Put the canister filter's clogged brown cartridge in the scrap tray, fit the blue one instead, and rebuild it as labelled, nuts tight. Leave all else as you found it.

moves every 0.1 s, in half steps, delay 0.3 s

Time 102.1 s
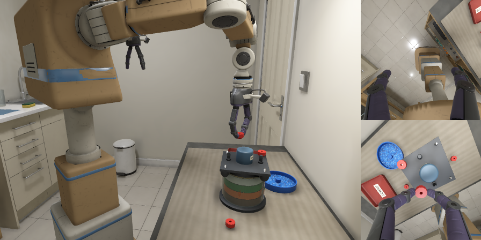C515 R546559434500600500419500441021t500481646i500519647e524469390 L444506533500600500567500426126t500575646i500426647e396432558

R468548565500566500500i500495498
R470560557500568500500t500503498
R474576548502572501500t500504498i500495498
R479588539503576499500i500495498
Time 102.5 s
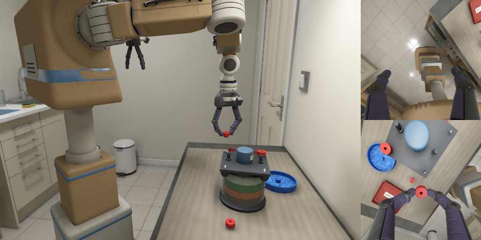C515 R538566450500600500401500486021t500482646i500519647e526473404 L443506533500600500567500426126t500575646i500426647e396433558

R483598530503578499500t500502499
R489596519502576501500t500506498i500489496
R491588512501568498500t500512496i500481493
R493578506501560498500t500519492i500473488
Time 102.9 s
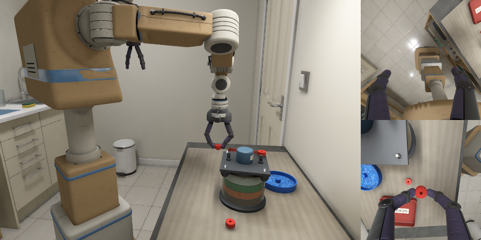C515 R534585459500600500409500540020t500482646i500519646e525486415 L444506533500600500567500426126t500575646i500426647e396433558

R497564503501548498500
R497550501501536498500t500517493i500476489
R497534501501520498500t500515494i500479491
R498522499t500513495i500480492
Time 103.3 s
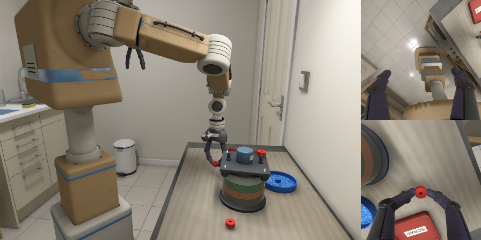C515 R533603460500600499436500576018t500483645i500517646e522499420 L444506533500600500567500426126t500575646i500426647e396433558

Ri500482493
Rt500512495
R498496499t500512496i500483494
Rt500511496
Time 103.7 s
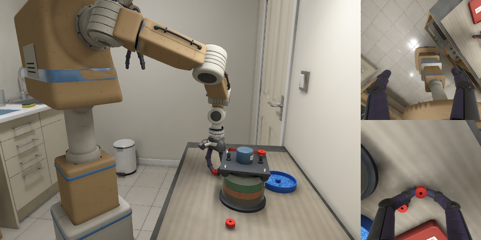C515 R533609461500600499443501582018t500482645i500517646e520504422 L444506533500600500567500426126t500575646i500426647e396433558

Rt500508497i500487496
Rt500503499i500495499
Rt500499500i500501500
Rt500497500i500503500
R496492499502502501500t500497500
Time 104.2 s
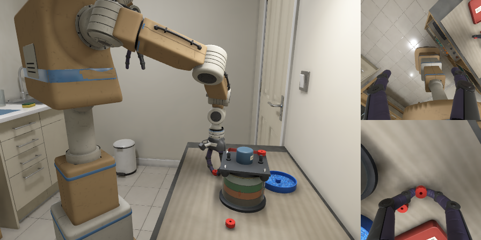C515 R533609461500600499442501582019t500482646i500518646e520504422 L444506533500600500567500426126t500575646i500426647e396433558

R496474499502510501500
R496450499500522500500t500498500i500502500
R498424499500548500500
R496406499499572502500t500498500i500502500
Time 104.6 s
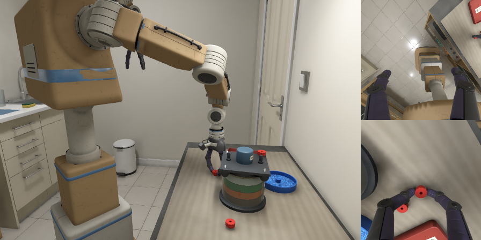C515 R533608460500600500444500583025t500479646i500520647e520503420 L444506533500600500567500426126t500575646i500426647e396433558

R499402497499580502500
R503404492499582502500e513452483
R515416482497578501500e512438485
R530428471497576501500e510438480
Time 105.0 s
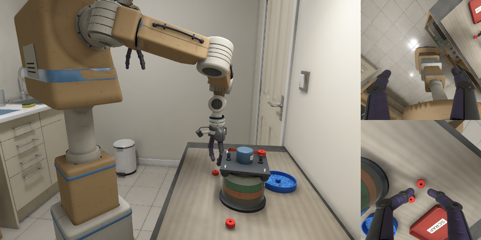C515 R534592460500600501480499598029t500477646i500522647e524495414 L444506533500600500567500426126t500575646i500426647e396433558

R546446455499578502500e507454475
R559458443500582500500e504470467
R566468437500584500500e503468474
R563474438500580500500e501474479
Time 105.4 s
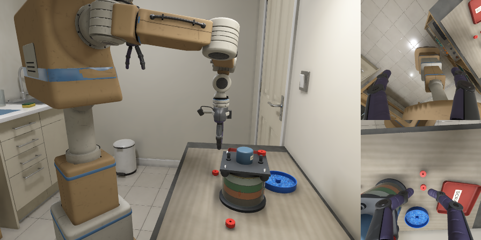C515 R539576456500600500537500593030t500476646i500523647e526483408 L443506533500600500567500426126t500575646i500426647e396432558

R561474446500574500500e502482490
R555480450498568499500e501496498
R544484457498556499500
R537490463499546497500
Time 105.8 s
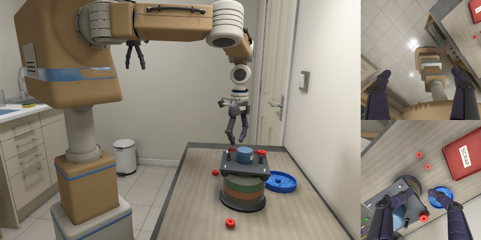C515 R553570442500600500584500554030t500476646i500523647e526478401 L444506533500600500567500426126t500575646i500426647e396432558

R531492469501528498500e502494507
R522498476500510500500e501496515
R514502486499502497500e501502513
R505506491e500504511
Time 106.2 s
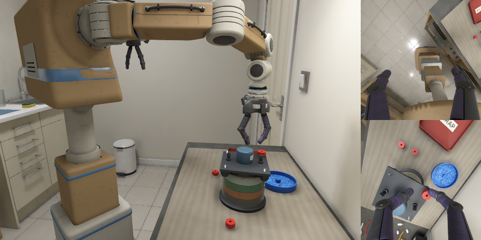C515 R563567433500600500598500517030t500476646i500523647e526477401 L444506533500600500567500426126t500575646i500426647e396432558

hold
hold
hold
hold
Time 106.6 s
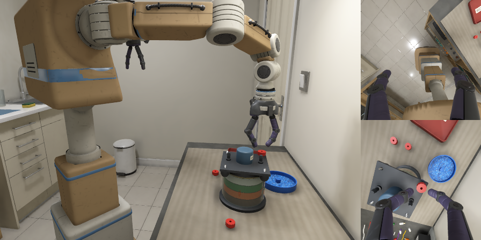C515 R567569430500600500599500515030t500476646i500523647e526477402 L444506533500600500567500426126t500575646i500426647e396432558

hold
R496512499
R496528499
R496530499
R496522499t500504500i500495500
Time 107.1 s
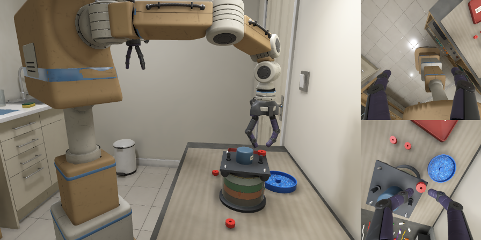C515 R567570430501600500599500515030t500476646i500523647e526478402 L443506533500600500567500426126t500575646i500426647e396432558

R496510499
R496500500t500504500i500495500
Rt500504500i500495500
Rt500504500i500500499
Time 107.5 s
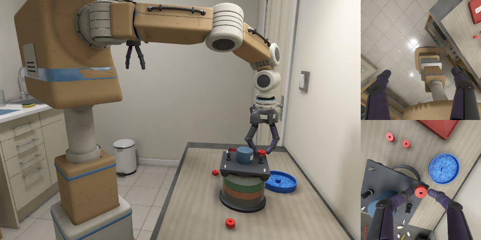C515 R567576430500600500599500515024t500479646i500520647e526481403 L444506533500600500567500426126t500575646i500426647e396432558

Rt500503499i500494498
R496496500500496500500t500509497i500484494
R496496499500484500500t500514493i500475489
R496496500500466500500t500516493i500474488
R496494500500434500500t500517493i500474488
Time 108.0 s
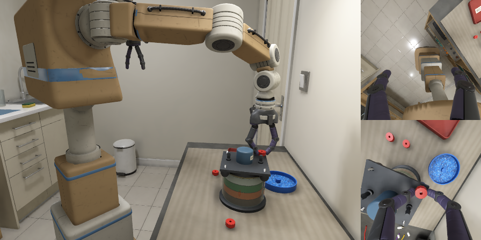C515 R567576430500600500599500516020t500482646i500518647e526481403 L444506533500600500567500426126t500575646i500426647e396432558

R496494500500404500500
R494494500500390500500
R494494500501392498500
R496494499501392498500
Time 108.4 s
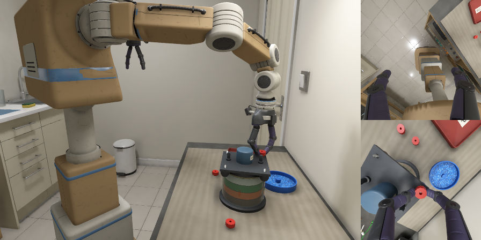C515 R567576430500600500581500559018t500482645i500517646e526480404 L444506533500600500567500426126t500575646i500426647e396432558

R496494499500388500500
R496494500498388499500e500504513
R496494500500392500500
R496494499500392500500e499508508
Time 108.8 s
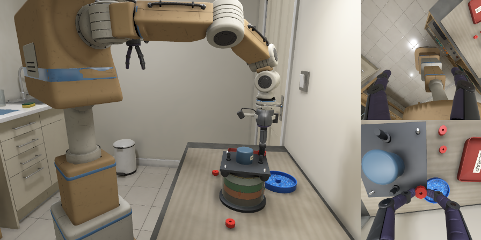C515 R567576430500600501512499599018t500483645i500517646e526477404 L444506533500600500567500426126t500575646i500426647e396432558

R496494500501388498500
R496494500501390498500e500502506
R496494500500390500500
R496494500498388499500e500506513
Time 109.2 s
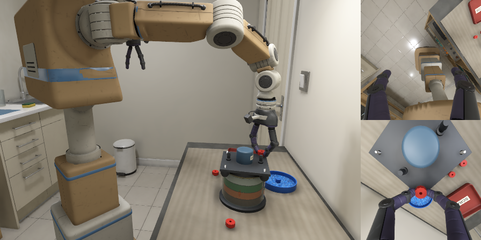C515 R567576430500600501436499577018t500482646i500517646e526478404 L444506533500600500567500426126t500575646i500426647e396432558

R496494500501388498500
R496494500500392500500e499506508
R496494500500388500500
R496494500501390498500e502502507
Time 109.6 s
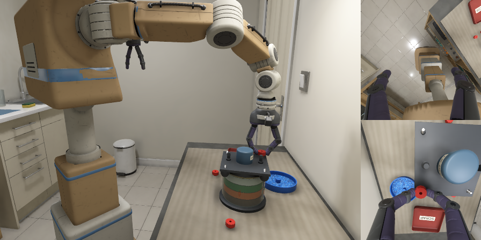C515 R567576430499600500400499505018t500482646i500517646e526478404 L444506533500600500567500426126t500575646i500426647e396433558

R496494500501390498500
R496494500500392500500e500502513
R494494500500392500500
R494494500501388498500e501504503
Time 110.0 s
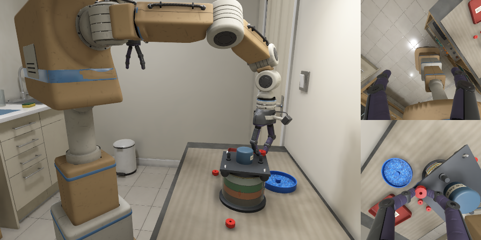C515 R567576430499600500429500430018t500483646i500517646e526478405 L444506533500600500567500426126t500575646i500426647e396432558

R496494500501390498500e500506504
R496494499500388500500
R494494498498396499500
R494494498500434500500
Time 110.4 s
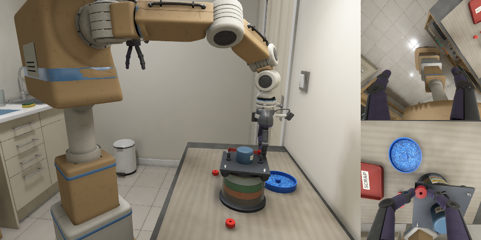C515 R567575430500600500502500400018t500482646i500517646e526478405 L444506533500600500567500426126t500575646i500426647e396432559

R496494499500474500500
hold
hold
R494494498501502498500t500513495i500481493
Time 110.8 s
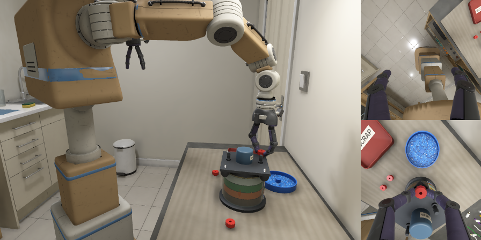C515 R567575430500600499550500413018t500482646i500517646e526476406 L444506533500600500567500426126t500575646i500426647e396432558

R494494498500504500500t500505498i500493498
R496494499500514500500t500499500i500501500
R496496499500530500500t500497500i500503500
R494496500500564500500t500496500i500504500
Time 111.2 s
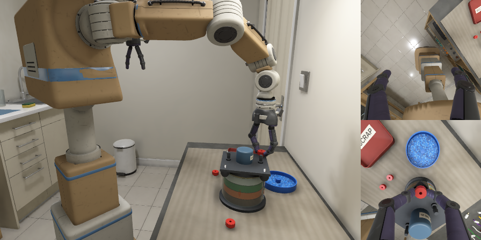C515 R567575430500600500549500413019t500482646i500517647e526476405 L444506533500600500567500426126t500575646i500426647e396432558

R496496500500596500500
R496496500500610500500
R496496500500614500500i500502500
R496496500500616500500
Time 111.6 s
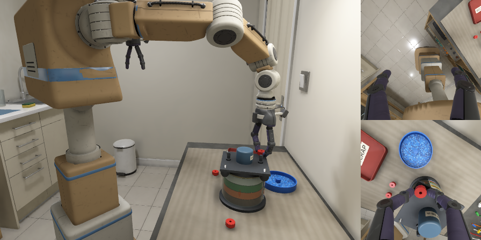C515 R567575430500600500506500400027t500477646i500521647e526478405 L443506533500600500567500426126t500575646i500426647e396432558

R496496500500614500500
R496496499500616500500
R494498500500614500500
R494498500500616500500
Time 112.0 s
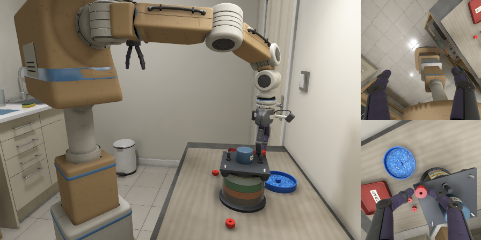C515 R567575430500600500428500431029t500477646i500522647e526482404 L444506533500600500567500426126t500575646i500426647e396432558

R496496500500616500500
R496496500500616500500
R494496500502614501500e504500508
R494496500502612501500
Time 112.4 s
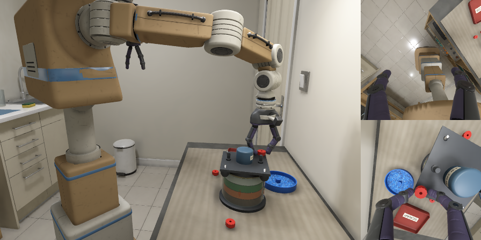C515 R567575430500600500400500509029t500477646i500522647e525485403 L444506533500600500567500426126t500575646i500426647e396432558

R496494499500616500500e500500506
R496496499499618502500
R496496500500616500500e501502509
R494496500500614500500
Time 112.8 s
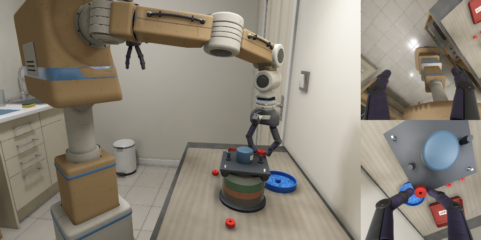C515 R567575430500600500441500581029t500477646i500522647e525485403 L444506533500600500567500426126t500575646i500426647e396432559

R494496500502616501500e500500504
R494496498502616501500
R496496499500614500500e499498508
R494496500499616502500
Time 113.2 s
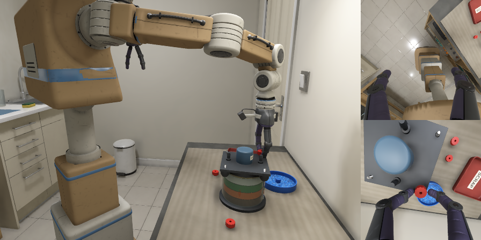C515 R567575430500600500523500597029t500477646i500522647e525486402 L444506533500600500567500426126t500575646i500426647e396432558

R495496502500614500500e503500514
R496496500500616500500
R496496499500612500500t500505500i500494500e500500511
R494496498500592500500
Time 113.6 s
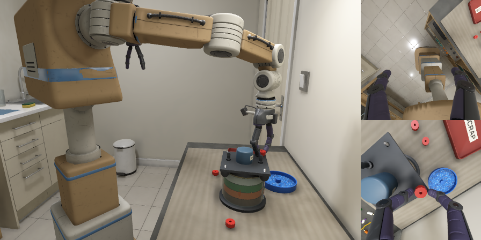C515 R567575430500600500589500546029t500477646i500522647e525486403 L444506533500600500567500426126t500575646i500426647e396432558

R494496500500570500500t500505500
R494496500500538500500t500499500
R496496500500510500500t500505498i500492497
R496496500500490500500t500510496i500485494
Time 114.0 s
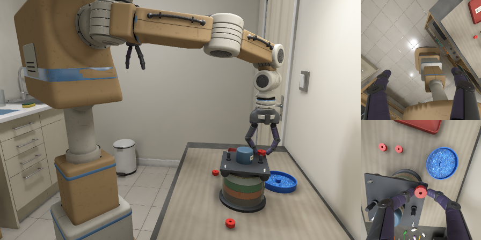C515 R567575430500600500598500479022t500481646i500519647e525486403 L444506533500600500567500426126t500575646i500426647e396432558

R494496500500472500500t500514495i500480491
R494496500501436498500
R496496499501404498500i500480492
R496494499500388500500
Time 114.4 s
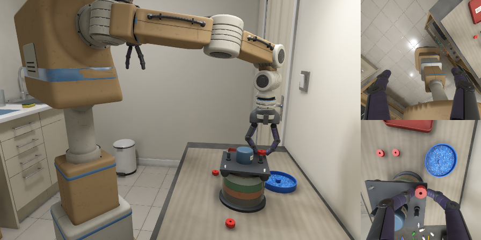C515 R567575430500600500599500483019t500482646i500517646e525486403 L444506533500600500567500426126t500575646i500426647e396432558

R496494500500384500500e500482511
R496496499501386498500
R494494498501386498500
R494494498498386499500
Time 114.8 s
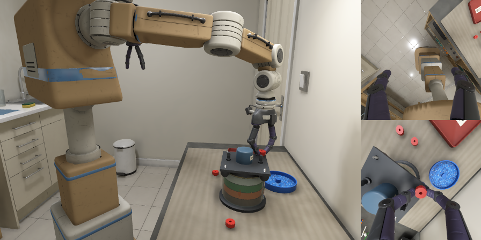C515 R567575430500600500582500557018t500482646i500517646e526483403 L444506533500600500567500426126t500575646i500426647e396432558

R496496499498386499500
R496494499500386500500
R496494499500388500500
R496494499501384498500
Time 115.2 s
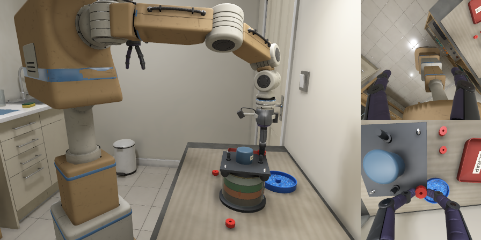C515 R567575430500600500511500599018t500482646i500517646e526481403 L444506533500600500567500426126t500575646i500426647e396432558

R496494499501386498500
R496494499500386500500
R496494500498384499500e501504515
R496494500499384497500
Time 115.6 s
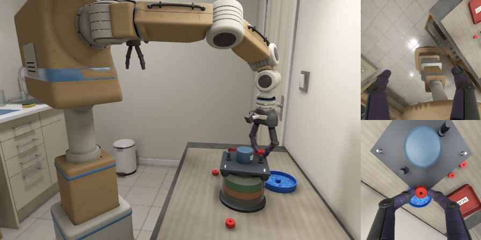C515 R567575430500600501433499574018t500483646i500517647e526478404 L444506533500600500567500426126t500575646i500426647e396432558

R494494498501384498500e500504504
R496494499500386500500
R496496499500386500500e500504513
R496494500501386498500e500506504
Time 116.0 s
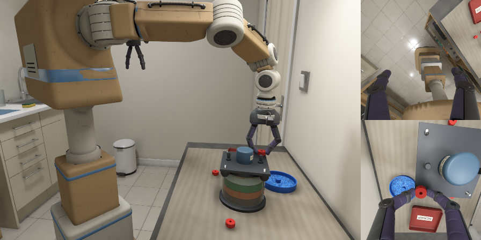C515 R567575430500600500400500498018t500482646i500517647e526478404 L444506533500600500567500426126t500575646i500426647e396432558

R496494500501384498500
R496496500500386500500e500506511
R494494500500386500500
R494494500501384498500e500504506
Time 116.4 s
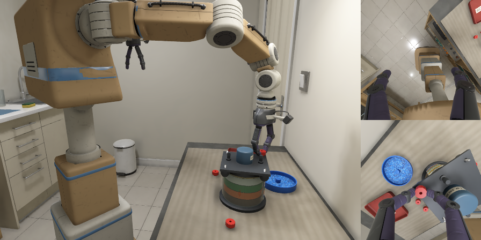C515 R567575430500600500436500423018t500482646i500517647e526477405 L444506533500600500567500426126t500575646i500426647e396432559

R496496500501396498500 Le506498500
R496496500500434500500
hold
R496494500500496500500
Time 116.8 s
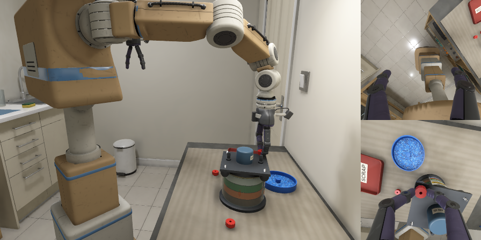C515 R567575430500600500513500401018t500482646i500517646e526478405 L444506533500600500567500426126t500575646i500426647e396432559

hold
Rt500509496i500485494
Rt500503499i500495498
R494494500500504500500t500499500i500501500
R494494500500512500500t500497500i500503500
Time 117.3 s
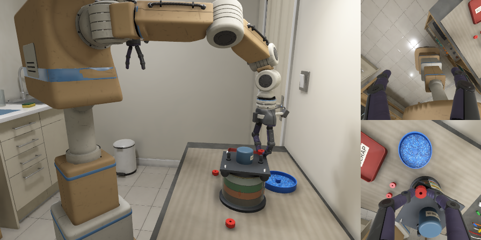C515 R567575430500600500524500403018t500482646i500517647e526478405 L444506533500600500567500426126t500575646i500426647e396432558

R496496500500528500500t500495500i500504500
R496498499500560500500t500496500
R496498499500590500500t500498500
R496498499500604500500
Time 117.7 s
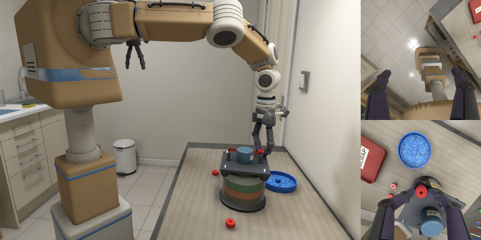C515 R567575430499600500513500401025t500479646i500520647e526478405 L443506533500600500567500426126t500575646i500426647e396432559

R494498500498604499500i500501500
R494496500500606500500
R496496500500608500500
R496498499500606500500
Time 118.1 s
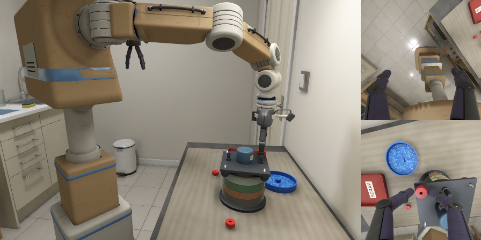C515 R567575430500600500445500416029t500477646i500522647e526481404 L444506533500600500567500426126t500575646i500426647e396432558

R496498500500608500500
R494496500500608500500
R494496500499608502500
R496496499500606500500e499502508
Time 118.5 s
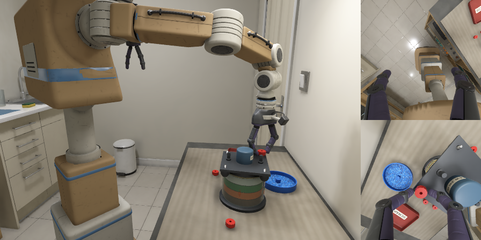C515 R567575430500600500402500481030t500477646i500523647e526484403 L444506533500600500567500426126t500575646i500426647e396432558

R496496500500604500500
R494496500500606500500e500498506
R494496500500608500500
R496494500500606500500e499502508
